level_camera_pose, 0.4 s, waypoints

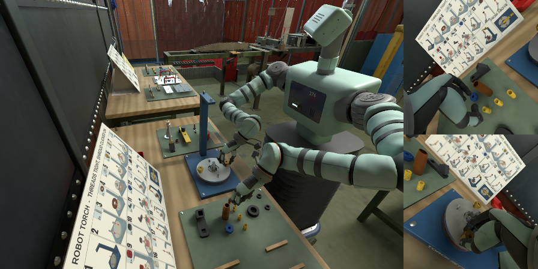R 122 565 635, 0 100 0, -98 0 -20, 15, tips 14 26 104, 21 51 105, 4 57 106. L 142 539 409, 0 100 0, 87 0 50, 12, tips 14 -22 90, 14 -56 91, 5 -37 62. Base. Camera 624, 1 55 84, 100 -1 0
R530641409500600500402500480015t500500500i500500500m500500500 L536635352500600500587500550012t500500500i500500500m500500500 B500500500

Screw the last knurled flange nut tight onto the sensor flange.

R530641410501600501419501441021t501497500i500503500m500503499 Lm500501500
